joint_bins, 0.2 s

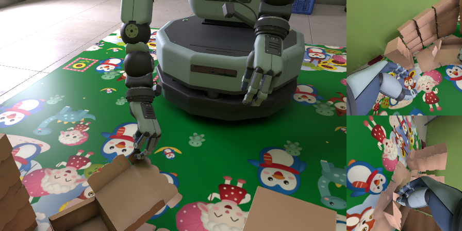R joints 114 -9 4 90 -9 16 -56, 593 -97 138, 34 -31 -89, 55 83 -8, 0, tips 12 33 105, 21 46 105, 5 46 105, -9 36 47. L joints 137 19 38 116 41 10 23, 521 121 294, 3 -25 -97, -94 -34 6, 39, tips 13 -12 105, 20 -63 106, 5 -66 105, -9 -34 56. Torso joints 38. Camera 1069 148 590, -79 -27 -55, -32 95 0

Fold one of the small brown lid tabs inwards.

129 129 129 132 127 133 129 13 128 125 128 128 130 128 128 130 128 128 128 128 113 126 129 113 126 128 145 81 128 124 128 128 129 128 128 129 128 128 128 128 128
